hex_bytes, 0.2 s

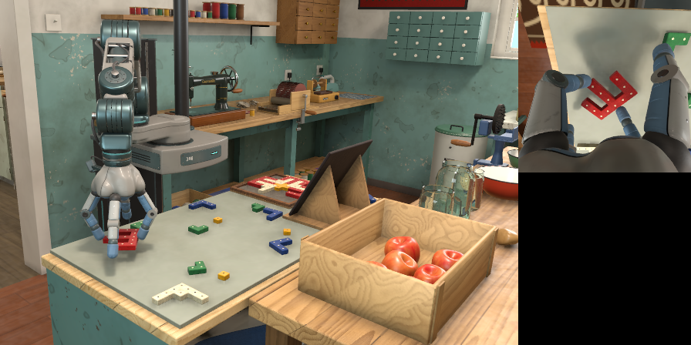R -293 445 1016, -1 100 0, 99 1 12, 69, tips 0 -44 157, 105 0 152, 0 45 157, -105 0 152. Base. Camera 507, 1 28 96, 100 -3 0

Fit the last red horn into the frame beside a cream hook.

8B38B47C07E480591CA8B800800800800800800800800800800800800800800800
